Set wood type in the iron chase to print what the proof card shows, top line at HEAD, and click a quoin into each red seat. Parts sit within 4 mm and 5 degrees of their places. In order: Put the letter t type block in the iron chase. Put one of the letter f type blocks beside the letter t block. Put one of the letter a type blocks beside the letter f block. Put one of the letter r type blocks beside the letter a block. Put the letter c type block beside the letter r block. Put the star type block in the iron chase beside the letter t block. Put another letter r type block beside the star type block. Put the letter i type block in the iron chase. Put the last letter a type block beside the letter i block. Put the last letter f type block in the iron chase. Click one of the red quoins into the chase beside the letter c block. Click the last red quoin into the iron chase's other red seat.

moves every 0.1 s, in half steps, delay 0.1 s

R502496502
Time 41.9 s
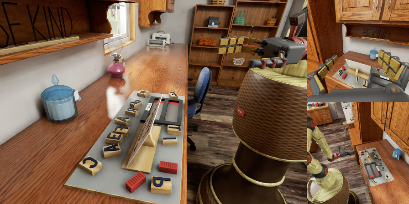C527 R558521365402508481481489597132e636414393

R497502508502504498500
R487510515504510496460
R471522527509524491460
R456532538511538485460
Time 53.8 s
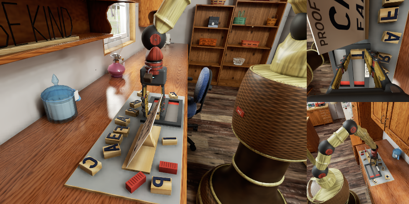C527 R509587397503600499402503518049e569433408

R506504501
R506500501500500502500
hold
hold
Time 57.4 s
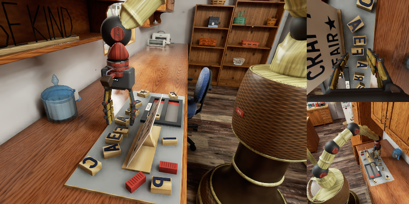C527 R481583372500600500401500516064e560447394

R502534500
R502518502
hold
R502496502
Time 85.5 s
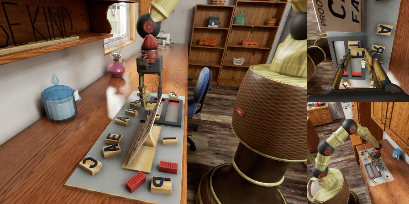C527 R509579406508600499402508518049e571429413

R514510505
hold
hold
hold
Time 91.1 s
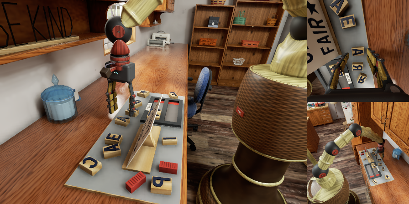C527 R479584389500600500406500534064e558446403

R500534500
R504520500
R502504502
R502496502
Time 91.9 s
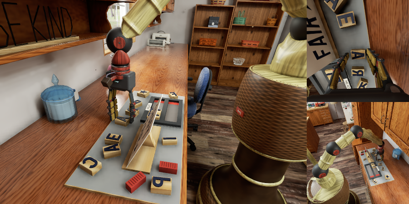C527 R479589389500600500406500534063e557449403

hold
hold
hold
hold
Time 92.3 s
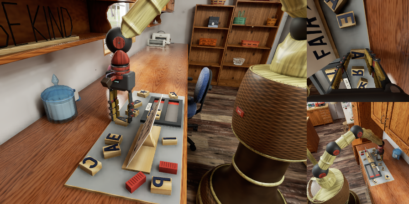C527 R479589389500600500406500534049e557449403

hold
hold
R502478502
R506458505
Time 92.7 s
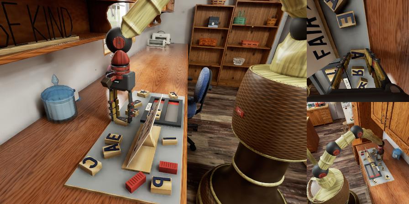C527 R479588389500600500406500534049e557448403

R520444518498496500500
R545448534498494496500
R567460555499490494500
R582472566501488492500
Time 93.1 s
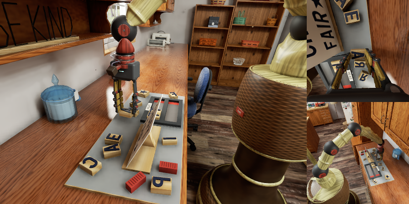C527 R486578395501600499405501531049e563438407

R591488573499486492500
R591494573499486492500
R588502571499486492500
R580506564499490492500
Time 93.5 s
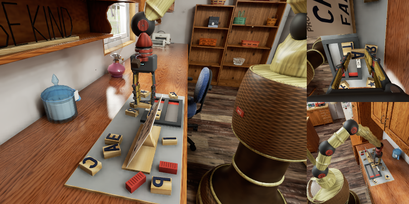C527 R504577408506600498402506521049e570430415

R558514546499494494500
R534516527
R513512511
hold
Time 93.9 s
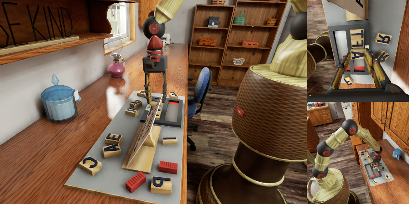C527 R512581415509600498402509519049e571429418

R502496500
R504496500500498500500
R502496502
hold
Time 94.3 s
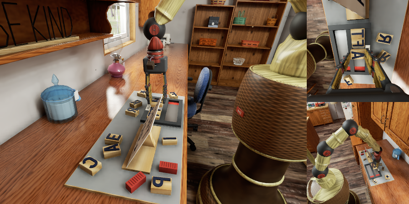C527 R513581415509600498402509518049e571429418

hold
hold
hold
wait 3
R502504500
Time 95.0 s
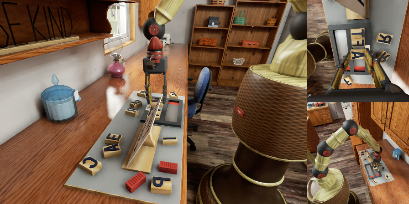C527 R512581415509600498402509518049e571429418

R502512500
R502516500
R500514502
R498508502
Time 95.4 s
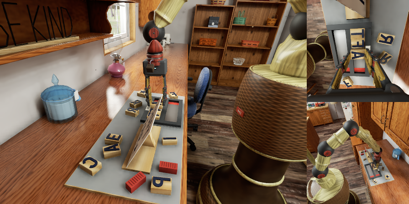C527 R512584415509600498402509518049e570431418

R498506502500500502500
R498504500501500506500
R502506496501500508500
R502506496501500510500
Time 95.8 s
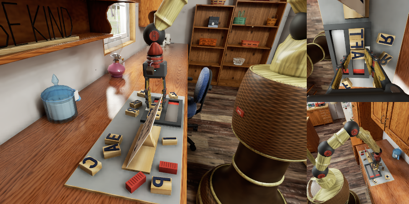C527 R512586414506600499402506518049e570431417

R504506496501500510500
R504504498501500508500
R506502499
R506502499500500502500
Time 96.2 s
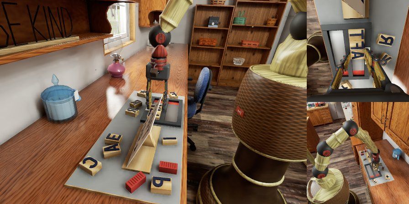C527 R512587414500600500402500518049e571431417

hold
hold
hold
R504498498498500500510
R504498498498500500507
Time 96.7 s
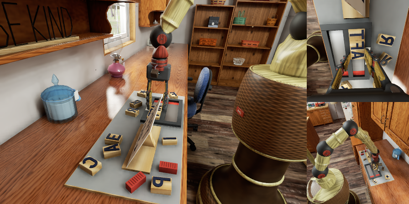C527 R513588414499600500402499518049e571431417

hold
hold
hold
hold
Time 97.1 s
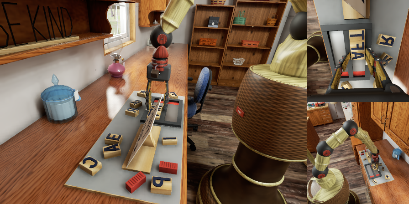C527 R513588413499600500402500518056e571431417

hold
hold
R502480502500502500500
R498462502500502500508
R480448496500506500500
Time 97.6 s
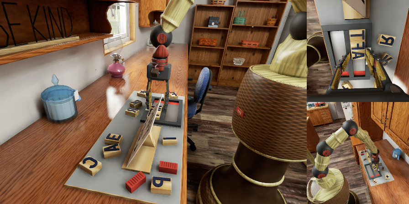C527 R513585413500600499402500519056e573429417

R459450490500512500500
R429462481500520500500
R412480475500524498500
R404494475500522500500
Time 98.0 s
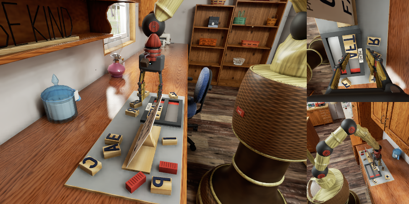C527 R500577410500600500405500530064e570430415

R414504478500518500500
R443512487500514502500
R471514493
R494510499
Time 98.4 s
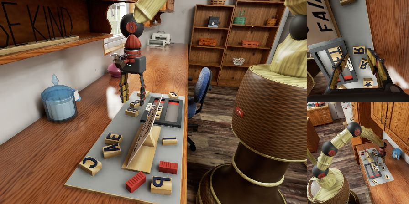C527 R487580407501600500408501540064e563438413

hold
hold
Re484506496
hold
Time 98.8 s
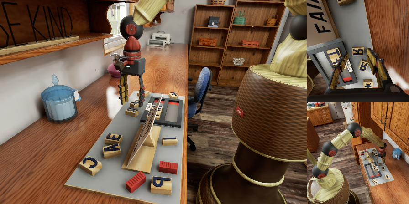C527 R487581407500600500408500539064e563438413

hold
hold
hold
hold
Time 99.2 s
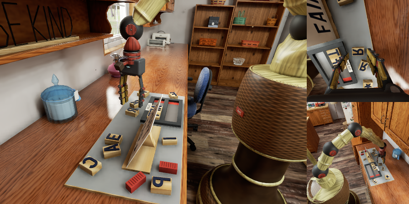C527 R487581407500600500408500539064e562438413

hold
R500512502
R500528502
R502540502
R502536500
